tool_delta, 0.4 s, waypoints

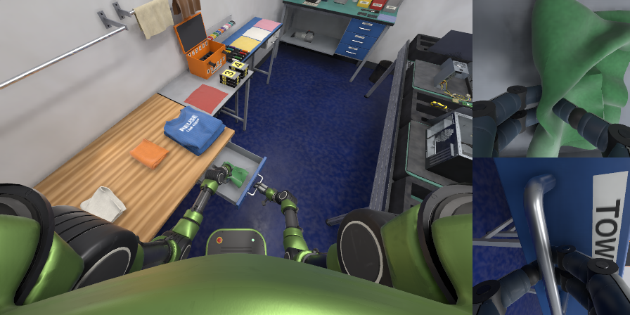R 125 958 344, -71 31 63, -23 -95 21, 0, tips 0 -5 141, 12 -5 142, -12 -3 143. L -52 933 392, 9 99 13, 51 -16 84, 4, tips 0 9 141, 12 -12 144, -12 -11 144. Base. Head 0 60. Camera 1681, 0 87 50, 100 0 0

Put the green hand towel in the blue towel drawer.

R500500499500500500500t500523484i500484489m500483488 L497606367495497500496t500476486i500521490m500519491
